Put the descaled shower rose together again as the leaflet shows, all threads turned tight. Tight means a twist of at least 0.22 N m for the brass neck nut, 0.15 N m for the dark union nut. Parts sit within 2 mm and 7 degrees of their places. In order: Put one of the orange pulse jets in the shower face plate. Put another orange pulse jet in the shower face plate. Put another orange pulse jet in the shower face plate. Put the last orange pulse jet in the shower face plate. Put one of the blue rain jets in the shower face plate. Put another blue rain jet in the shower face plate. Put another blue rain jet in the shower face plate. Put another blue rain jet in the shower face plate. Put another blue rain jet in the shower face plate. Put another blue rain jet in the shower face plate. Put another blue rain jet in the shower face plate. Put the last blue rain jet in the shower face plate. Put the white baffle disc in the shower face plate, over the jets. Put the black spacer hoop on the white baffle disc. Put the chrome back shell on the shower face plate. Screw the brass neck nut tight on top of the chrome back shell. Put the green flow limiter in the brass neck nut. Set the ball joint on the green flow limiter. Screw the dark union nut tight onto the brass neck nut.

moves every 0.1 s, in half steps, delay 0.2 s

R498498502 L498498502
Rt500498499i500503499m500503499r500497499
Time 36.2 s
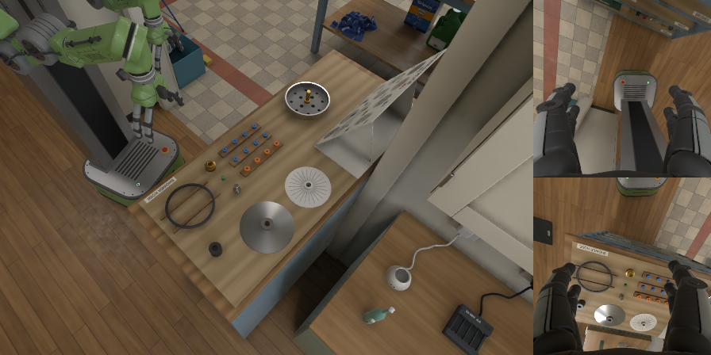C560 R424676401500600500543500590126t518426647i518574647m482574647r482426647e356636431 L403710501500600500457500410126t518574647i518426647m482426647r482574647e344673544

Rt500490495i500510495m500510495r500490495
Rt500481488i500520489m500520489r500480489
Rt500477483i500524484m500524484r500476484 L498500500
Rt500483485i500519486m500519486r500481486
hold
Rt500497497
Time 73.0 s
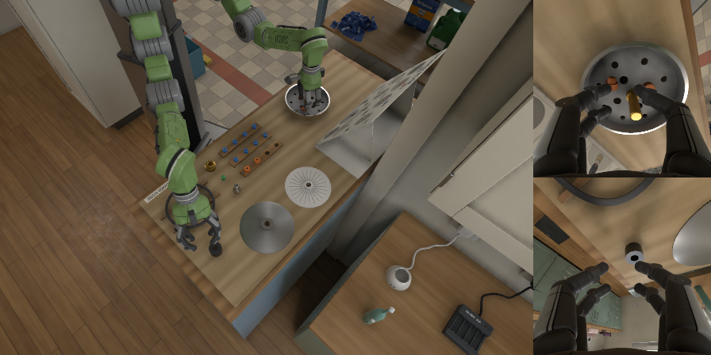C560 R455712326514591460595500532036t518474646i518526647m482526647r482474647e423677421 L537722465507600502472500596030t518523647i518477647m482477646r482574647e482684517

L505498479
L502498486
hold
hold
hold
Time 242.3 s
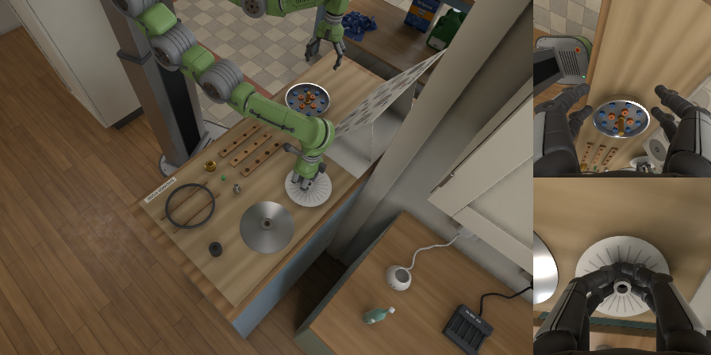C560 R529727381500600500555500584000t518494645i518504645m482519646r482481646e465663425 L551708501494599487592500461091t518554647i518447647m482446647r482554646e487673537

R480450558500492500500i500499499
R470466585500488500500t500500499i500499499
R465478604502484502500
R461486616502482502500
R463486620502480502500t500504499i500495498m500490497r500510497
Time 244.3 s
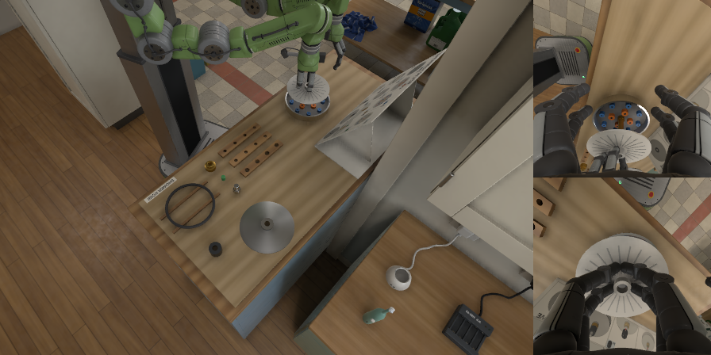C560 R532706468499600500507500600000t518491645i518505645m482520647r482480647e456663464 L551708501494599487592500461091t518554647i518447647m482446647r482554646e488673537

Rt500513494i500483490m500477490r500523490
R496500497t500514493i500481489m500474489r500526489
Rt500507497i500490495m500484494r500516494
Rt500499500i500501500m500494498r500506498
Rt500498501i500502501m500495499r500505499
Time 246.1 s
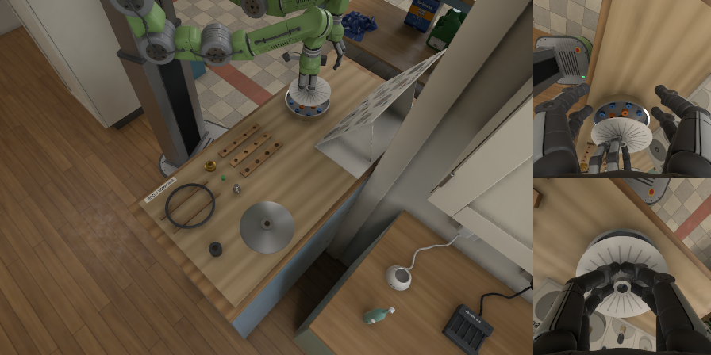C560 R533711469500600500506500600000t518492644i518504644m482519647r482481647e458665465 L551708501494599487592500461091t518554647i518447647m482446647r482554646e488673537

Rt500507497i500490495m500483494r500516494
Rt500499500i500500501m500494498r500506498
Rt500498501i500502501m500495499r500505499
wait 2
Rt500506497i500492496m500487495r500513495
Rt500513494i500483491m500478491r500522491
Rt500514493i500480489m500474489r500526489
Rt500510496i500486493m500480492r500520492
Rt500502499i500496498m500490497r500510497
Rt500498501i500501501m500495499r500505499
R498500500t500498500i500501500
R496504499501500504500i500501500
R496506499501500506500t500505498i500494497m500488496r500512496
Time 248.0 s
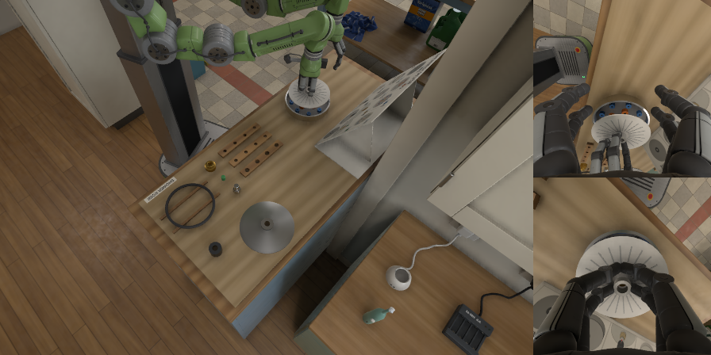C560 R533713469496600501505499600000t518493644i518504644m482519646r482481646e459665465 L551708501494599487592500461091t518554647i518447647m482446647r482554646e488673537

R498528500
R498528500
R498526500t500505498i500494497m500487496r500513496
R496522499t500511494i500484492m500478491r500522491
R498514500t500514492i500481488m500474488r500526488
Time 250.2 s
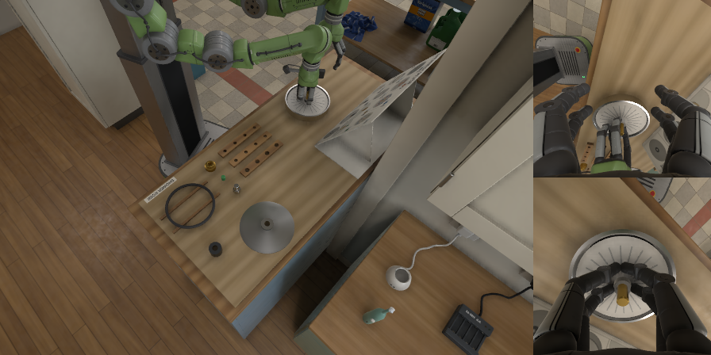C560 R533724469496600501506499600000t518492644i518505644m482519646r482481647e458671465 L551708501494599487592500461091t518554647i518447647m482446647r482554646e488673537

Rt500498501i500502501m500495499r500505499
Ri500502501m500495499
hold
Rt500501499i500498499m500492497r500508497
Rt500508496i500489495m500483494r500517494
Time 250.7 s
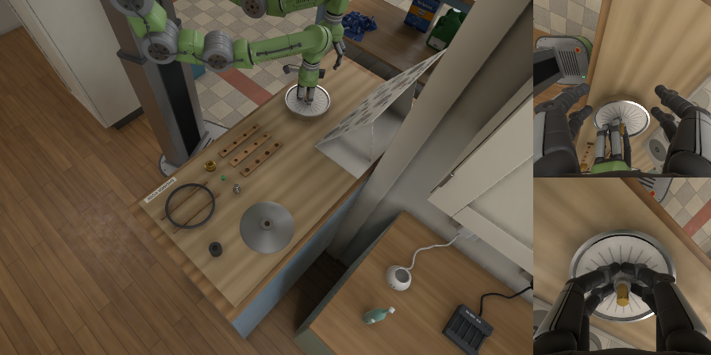C560 R533724469496600501506499600000t518491645i518506645m482520647r482480647e458671465 L551708501494599487592500461091t518554647i518447647m482446647r482554646e488673537

Rt500514493i500480489m500475489r500526489
Rt500512494i500483491m500477490r500524490
Rt500504498i500494497m500487495r500513495
Rt500498501i500502501m500495499r500505499
Ri500503501
Rt500499500
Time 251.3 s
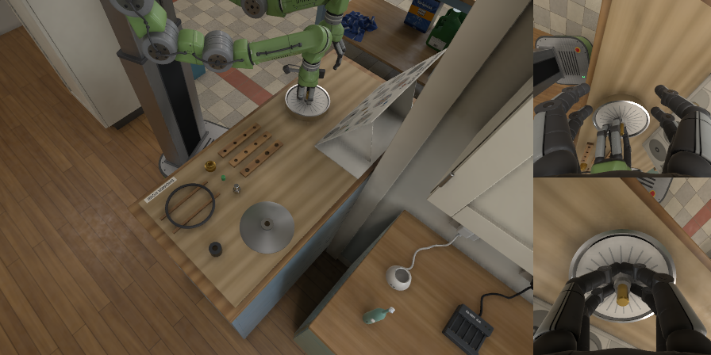C560 R533724469496600501506499600000t518492644i518504644m482519646r482481646e458671465 L551708501494599487592500461091t518554647i518447647m482446647r482554646e488673537

Rt500504498i500494497m500487496r500512496
Rt500511494i500484491m500478491r500521491
Rt500514493i500481489m500474488r500526488
Rt500508497i500489495m500482493r500519493
Rt500500501i500499500m500492497r500508497
Rt500498501i500502502m500495499r500505499
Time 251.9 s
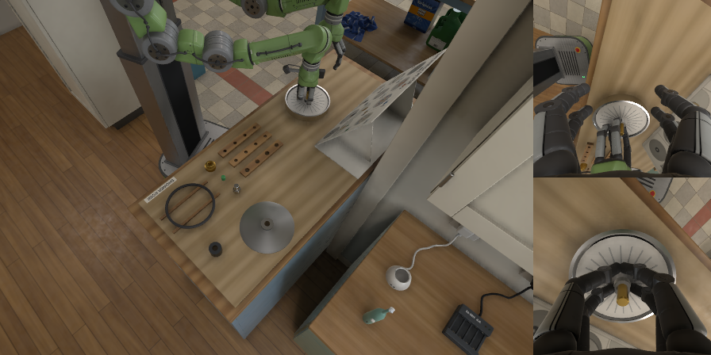C560 R533724469496600501506499600000t518493644i518504643m482518646r482481646e458671465 L551708501494599487592500461091t518554647i518447647m482446647r482554646e488673537

Rt500498500i500502501
R496496499t500492502i500509503m500501500r500499500
R496494499t500463507i500540507m500529503r500471503
R498484500t500432499i500567500m500560495r500441495
R498470500t500431488i500573488m500564488r500436488
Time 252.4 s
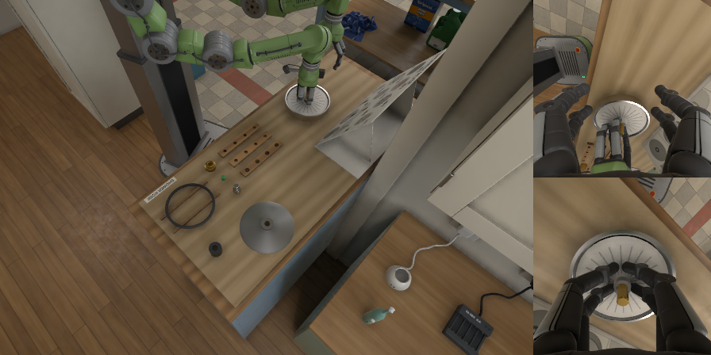C560 R533724469496600501506499600009t518486646i518511647m482521647r482479647e458671465 L551708501494599487592500461091t518554647i518447647m482446647r482554646e488673537

R498458502i500550484
R496450499t500481490
R496444497t500495496
R493440493500498500500t500498499i500502498
R481450475500496500500t500499499
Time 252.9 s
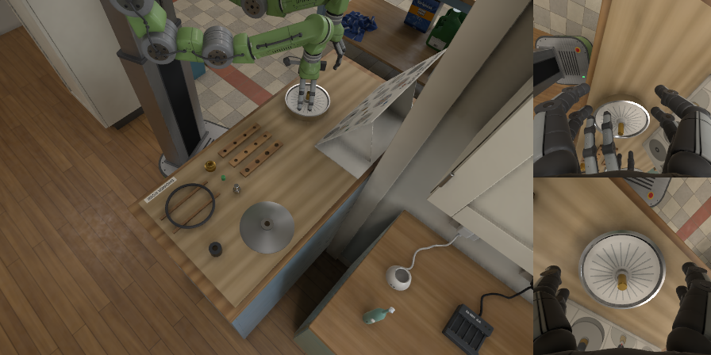C560 R533714469497600501505499600126t518409637i518590638m482588637r482411637e459667465 L551708501494599487592500461091t518554647i518447647m482446647r482554646e488673537

R463468450500492500500
R446486426500488500500t500502500
R433502405500484500500
R426512396500482500500
R425514392500480502500
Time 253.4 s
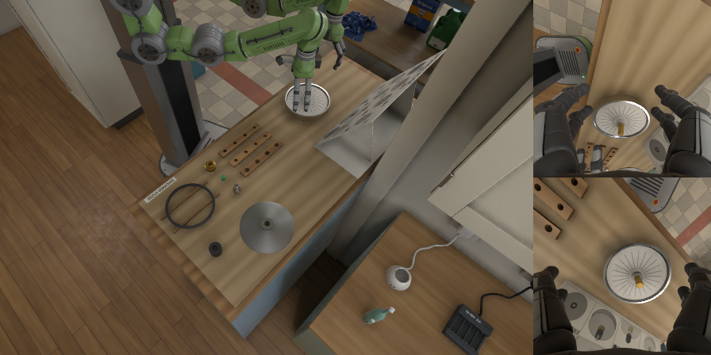C560 R525705457498600501499499600126t518409636i518590637m482589637r482410637e453663461 L551708501494599487592500461091t518554647i518447647m482446647r482554646e488673537

R426514394498478502500
R424516394498476500500e451518477
R422516396498474500500e454526479
R420514398498474500500e460522482
R418514399498474500500e464518483 Le502498498
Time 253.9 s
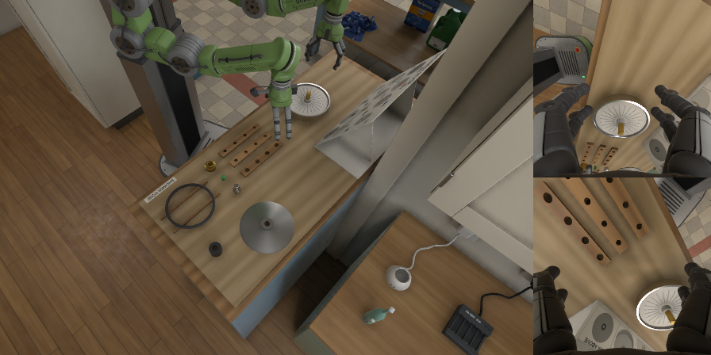C560 R505709429498600501479499598126t518410636i518590637m482589637r482410637e437666454 L551708501494599487592500461091t518554647i518447647m482446647r482554646e488673537

R416516399498474500500e468512485
R413516403498474502500
R413514405498474502500
R410514406500476500500
R408514406500476500500
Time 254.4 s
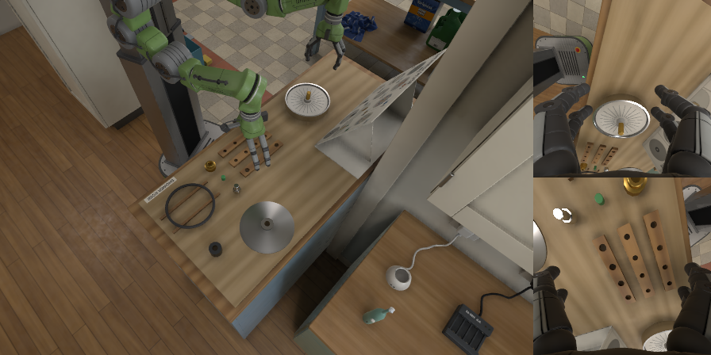C560 R484713403499600500456500590126t518410636i518590637m482589637r482410637e426670450 L551708501494599487592500461091t518554647i518447647m482446647r482554646e488673537

R406516408498476500500
R406514410498476500500
R406514412498478500500
R404514411498480500500
R411520416498482500500
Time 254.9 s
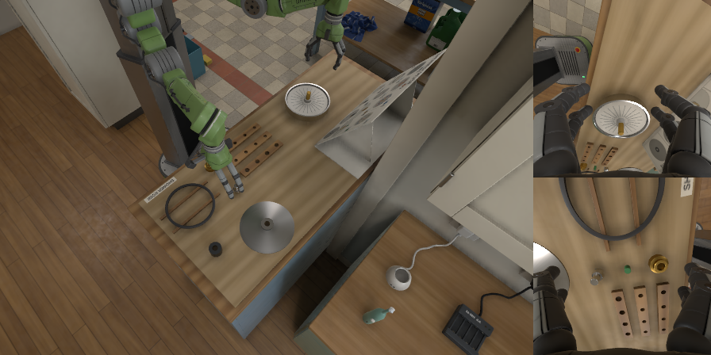C560 R460717379500600501438499578126t518410636i518590637m482589637r482410637e421669444 L551708501494599487592500461091t518554647i518447647m482446647r482554646e488673537

R422528426498484502500
R441536445498488502500
R466542469
R485534490498498500500
R496516499
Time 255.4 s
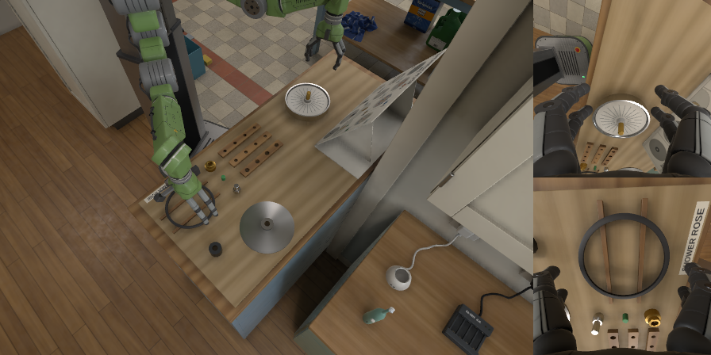C560 R440724360500600501428499569126t518410636i518590637m482589637r482410637e419669434 L551708501494599487592500461091t518554647i518447647m482446647r482554646e488673537

hold
hold
hold
hold
hold
R499498504
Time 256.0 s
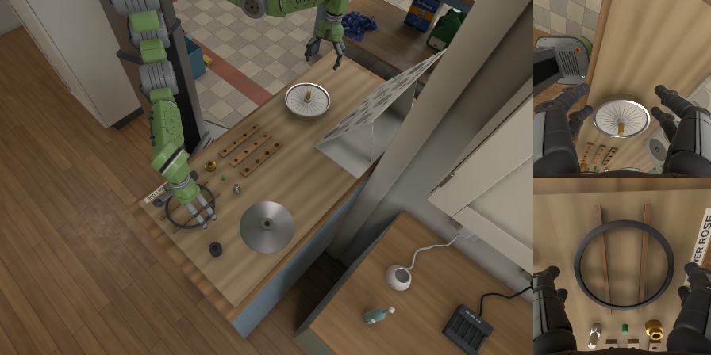C560 R440728359500600500427500569126t518410636i518590637m482589637r482410637e418671433 L551708501494599487592500461091t518554647i518447647m482446647r482554646e488673537

hold
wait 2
R497514504t500506504i500492505m500496503r500505503
R493526505
R493520505t500505504i500492505m500495504r500505504
Rt500504503i500494504m500495503r500503503
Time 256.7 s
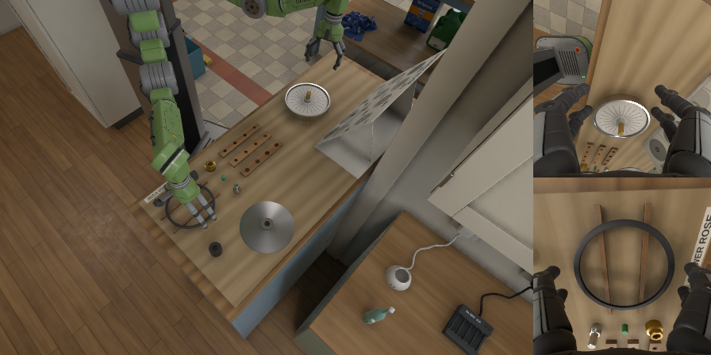C560 R440729360500600500427500569126t518411637i518589638m482589637r482411637e418672433 L551708501494599487592500461091t518554647i518447647m482446647r482554646e488673537

Rt500504502i500494503m500495503r500504502
R500498502t500500499i500499500m500495503r500506503
Rt500499499r500503502
Rt500501501i500495503m500499501r500501501
Rt500505503i500490505m500493503r500507503
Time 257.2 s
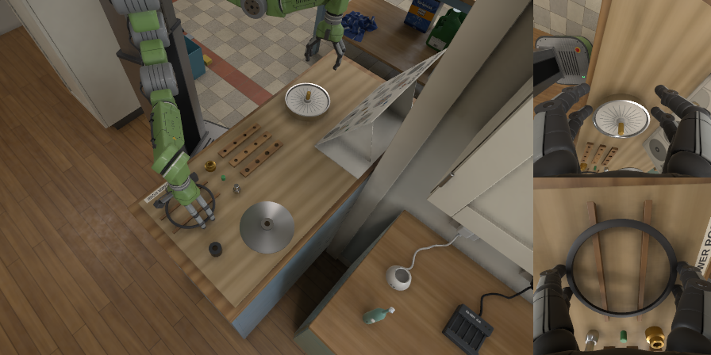C560 R439731360500600500427500569126t518417641i518582642m482582642r482417641e418673434 L551708501494599487592500461091t518554647i518447647m482446647r482554646e488673537

R498498502t500508504i500487506m500490504r500511505
R498490502t500507503
R500476502r500510504
R505456507i500489504
R512446514500502500500
R535448535500504500500
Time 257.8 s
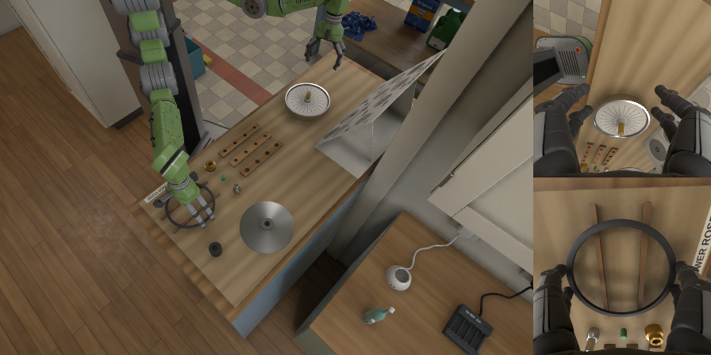C560 R439729360500600500427500569126t518417642i518580643m482580643r482417642e418672434 L551708501494599487592500461091t518554647i518447647m482446647r482554646e488673537

R558462557500506500500
R580474574500510500500
R591484584500512500500
R594488588502512500500
R594488590502512500500
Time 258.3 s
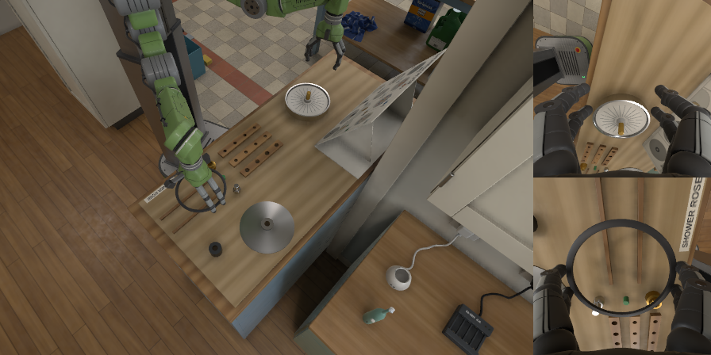C560 R451718370500600499431501572126t518417641i518580643m482581643r482418641e420669440 L551708501494599487592500461091t518554647i518447647m482446647r482554646e488673537

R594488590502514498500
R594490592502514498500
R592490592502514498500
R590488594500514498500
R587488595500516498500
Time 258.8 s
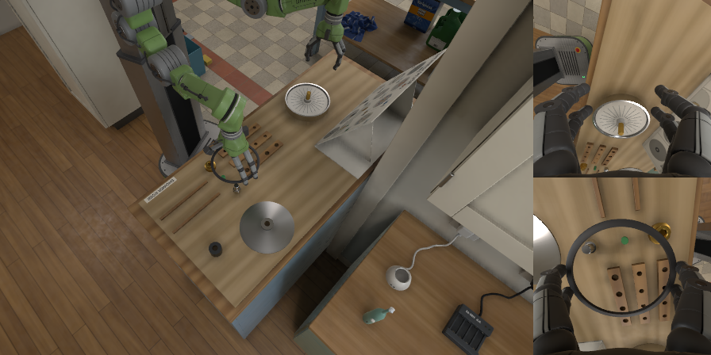C560 R476715394500600500440500580126t518417641i518580643m482581643r482418641e424671448 L551708501494599487592500461091t518554647i518447647m482446647r482554646e488673537

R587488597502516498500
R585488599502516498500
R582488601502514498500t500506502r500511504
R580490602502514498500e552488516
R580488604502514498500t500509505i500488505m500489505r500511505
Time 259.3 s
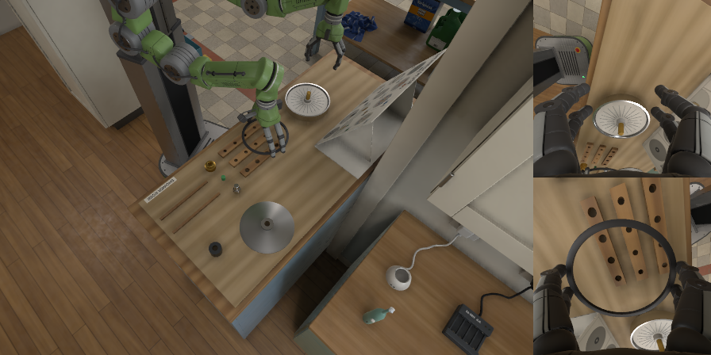C560 R499713419500600499452500588126t518417642i518580643m482580643r482418642e433672451 L551708501494599487592500461091t518554647i518447647m482446647r482554646e488673537

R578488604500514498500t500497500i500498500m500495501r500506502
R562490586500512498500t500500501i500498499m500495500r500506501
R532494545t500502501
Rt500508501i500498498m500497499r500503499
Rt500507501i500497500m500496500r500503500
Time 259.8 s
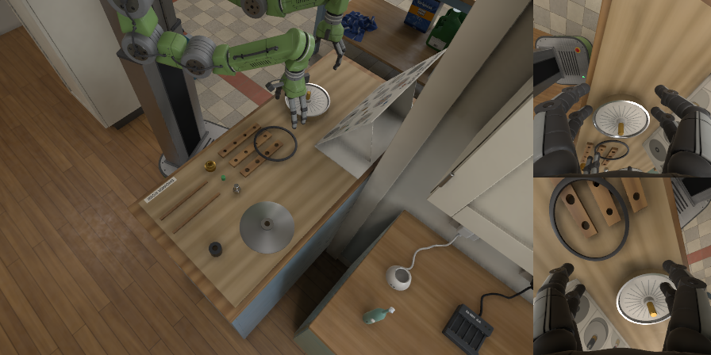C560 R520710445500600499463501593126t518423645i518566648m482567647r482434647e446669457 L551708501494599487592500461091t518554647i518447647m482446647r482554646e488673537

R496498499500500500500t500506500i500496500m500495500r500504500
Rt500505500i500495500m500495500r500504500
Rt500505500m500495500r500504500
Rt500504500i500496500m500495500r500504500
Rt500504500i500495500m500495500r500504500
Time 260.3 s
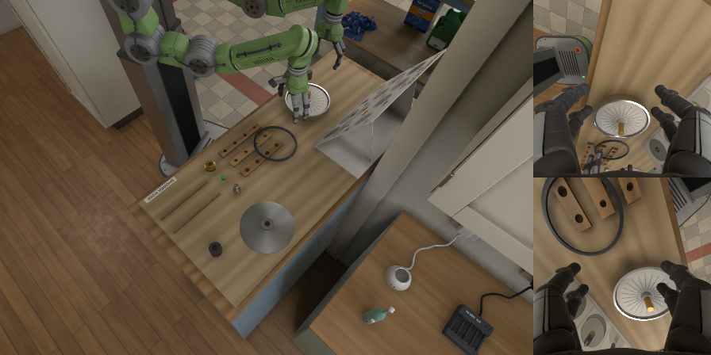C560 R520710446500600499464500593113t518433647i518563647m482562647r482438647e447669457 L551708501494599487592500461091t518554647i518447647m482446647r482554646e488673537

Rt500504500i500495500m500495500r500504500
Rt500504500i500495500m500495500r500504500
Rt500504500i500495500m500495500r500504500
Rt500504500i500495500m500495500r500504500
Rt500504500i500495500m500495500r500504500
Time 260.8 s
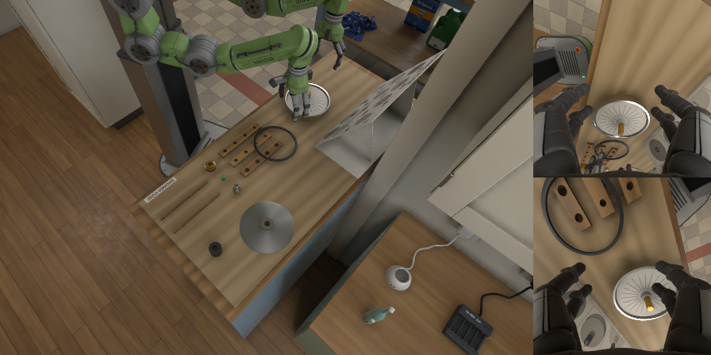C560 R521710446500600499464500593097t518441647i518555647m482553647r482445647e447669457 L551708501494599487592500461091t518554647i518447647m482446647r482554646e488673537

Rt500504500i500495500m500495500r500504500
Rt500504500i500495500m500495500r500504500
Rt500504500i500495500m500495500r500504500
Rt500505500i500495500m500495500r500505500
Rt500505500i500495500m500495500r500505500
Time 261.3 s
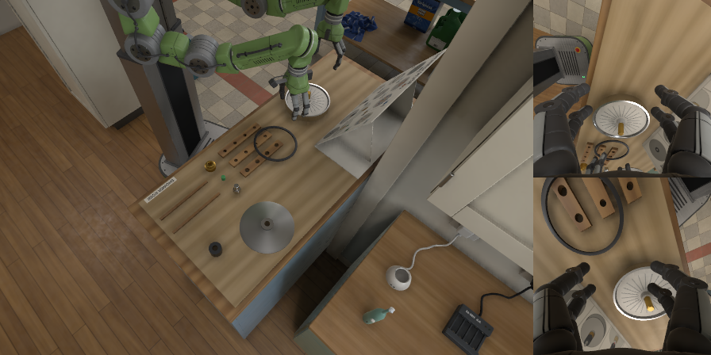C560 R521710446500600499464500593084t518448647i518547647m482546647r482451647e447669457 L551708501494599487592500461091t518554647i518447647m482446647r482554646e488673537

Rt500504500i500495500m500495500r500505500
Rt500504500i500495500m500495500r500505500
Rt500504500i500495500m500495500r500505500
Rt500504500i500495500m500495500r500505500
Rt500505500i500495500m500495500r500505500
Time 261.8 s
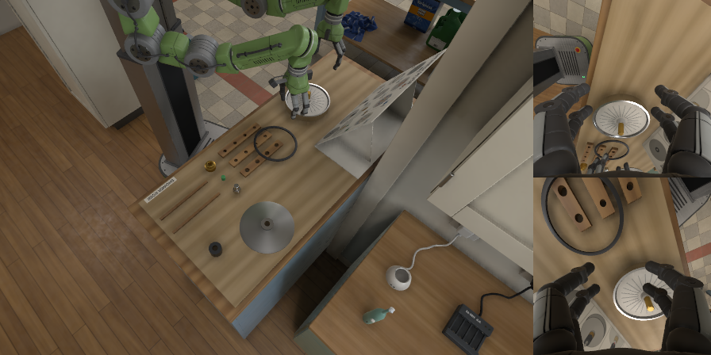C560 R521710446500600499464500593070t518454647i518540647m482539647r482458647e447669457 L551708501494599487592500461091t518554647i518447647m482446647r482554646e488673537

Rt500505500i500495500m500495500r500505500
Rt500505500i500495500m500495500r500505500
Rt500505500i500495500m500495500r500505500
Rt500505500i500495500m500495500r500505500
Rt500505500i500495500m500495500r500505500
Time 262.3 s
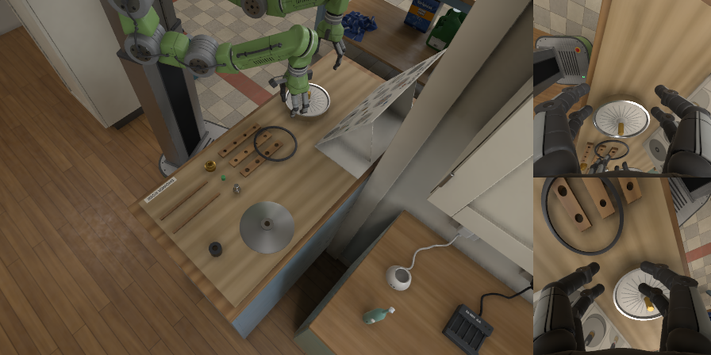C560 R521710446500600499464500593055t518462647i518533647m482532647r482465647e447669457 L551708501494599487592500461091t518554647i518447647m482446647r482554646e488673537

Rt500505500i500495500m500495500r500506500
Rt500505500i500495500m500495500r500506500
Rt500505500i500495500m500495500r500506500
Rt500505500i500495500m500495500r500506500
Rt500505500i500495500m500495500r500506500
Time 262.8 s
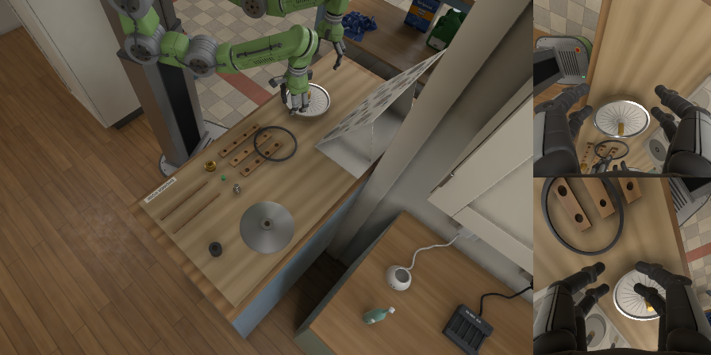C560 R521710446500600499464500593040t518470647i518526647m482525647r482473647e447669457 L551708501494599487592500461091t518554647i518447647m482446647r482554646e488673537

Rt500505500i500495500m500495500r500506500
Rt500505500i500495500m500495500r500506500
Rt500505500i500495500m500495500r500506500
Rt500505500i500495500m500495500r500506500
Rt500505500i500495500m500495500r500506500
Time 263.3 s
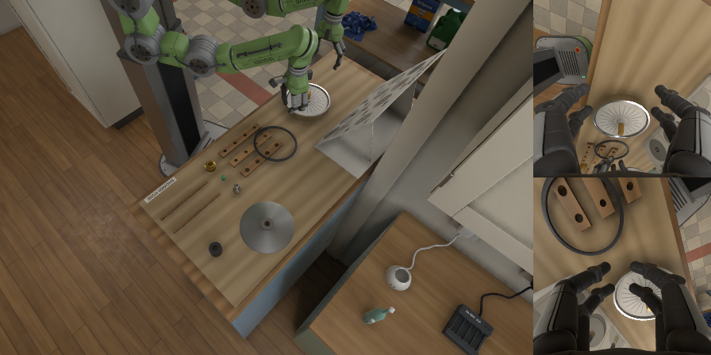C560 R521710446500600499464500593025t518478647i518518647m482517647r482481647e447669457 L551708501494599487592500461091t518554647i518447647m482446647r482554646e488673537

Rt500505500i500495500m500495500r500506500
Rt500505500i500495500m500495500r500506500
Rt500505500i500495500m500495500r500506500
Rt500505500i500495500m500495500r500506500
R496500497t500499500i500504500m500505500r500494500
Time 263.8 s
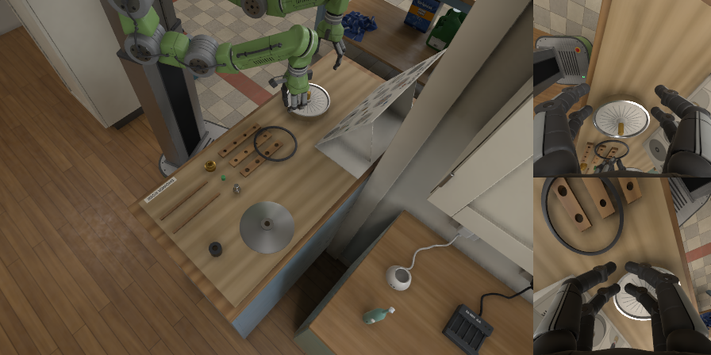C560 R521710446500600499464500593010t518486647i518511647m482510647r482490647e447669457 L551708501494599487592500461091t518554647i518447647m482446647r482554646e488673537

R492500489t500492500i500511500m500512500r500488500
R485502478500502500500t500486500i500516500m500517500r500483499
R479504467500504500500t500484500i500518500m500518500r500481500
R473506460500504500500t500483500i500519500m500519500r500481500
R471506451500506500500t500483500i500519500m500519500r500481500
